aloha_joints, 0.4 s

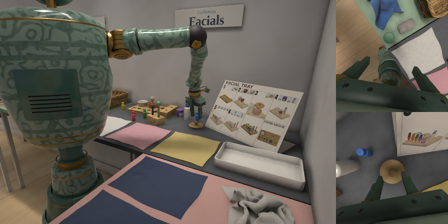R joints 72 115 -114 103 89 -44 71, 145 -648 73, 7 -16 -98, -91 -42 1, 47. L joints 96 25 -94 122 121 -104 130, 343 59 228, 0 0 -100, 0 -100 0, 110. Torso joints 375. Base. Camera -855 -193 448, 91 -26 -31, -27 -96 1
[1.673, 0.440, -1.646, 2.127, 2.113, -1.821, 2.261, 1.00, 1.251, 2.013, -1.997, 1.795, 1.559, -0.766, 1.243, 0.42, 0.375, 0.000, 0.000, 0.000]

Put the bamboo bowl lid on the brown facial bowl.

[1.673, 0.439, -1.646, 2.126, 2.113, -1.821, 2.261, 1.00, 1.252, 1.995, -2.014, 1.778, 1.553, -0.745, 1.242, 0.42, 0.375, 0.000, 0.000, 0.000]
